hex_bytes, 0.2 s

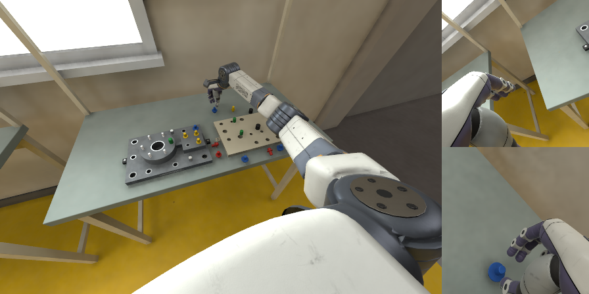R -34 478 717, 0 100 0, -55 0 84, 29, tips 15 25 124, 24 69 125, 6 69 125, -10 40 66, -21 39 60. L -504 217 19, 0 100 0, 47 0 -88, 96, tips 15 12 123, 21 -106 124, 4 -106 125, -13 -107 122, -28 -104 102. Base. Head -28 50. Camera 542, 0 77 64, 100 0 0

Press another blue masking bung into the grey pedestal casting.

800800800800800800B0B800800800800800800800800800800800800800800800800800800800800800000800800800800800800800800800800800800800800800800800800800800
